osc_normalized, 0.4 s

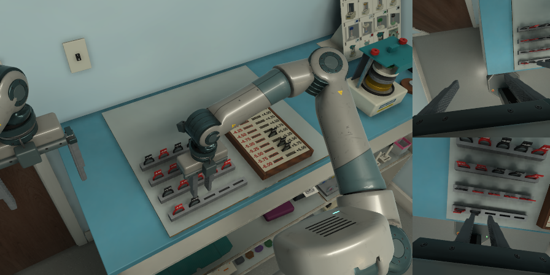R 470 -36 94, 0 -1 -100, -1 -100 1, 36. L 502 320 327, 0 0 -100, 0 -100 0, 128. Base. Camera 21 271 917, 55 -38 -74, -52 -85 5

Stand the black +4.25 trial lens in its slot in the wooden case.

[0.000, 0.059, -0.007, 0.000, 0.000, 0.000, 0.44, 0.000, -0.002, 0.001, 0.000, 0.000, 0.000, -1.00, 0.000, 0.000, 0.000]
